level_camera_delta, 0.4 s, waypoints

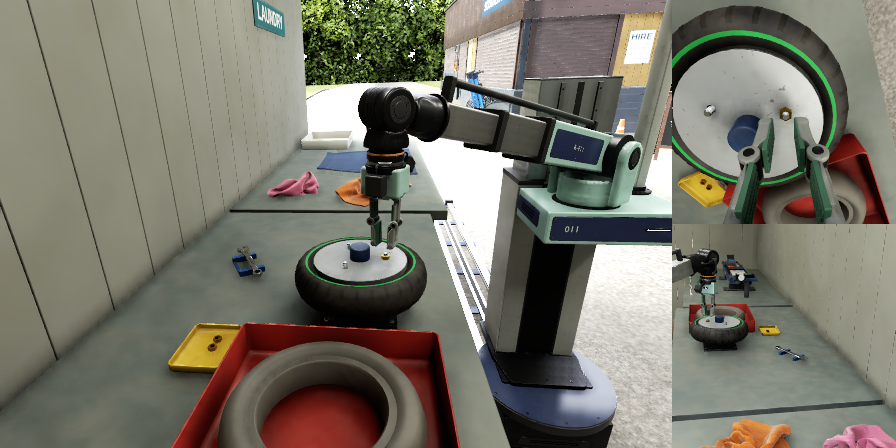R 79 279 648, 0 100 0, 85 0 -52, 19. Base. Camera 429, -1 36 93, 100 3 0

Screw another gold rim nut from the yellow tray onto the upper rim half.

R426486472500407500500 B500500500
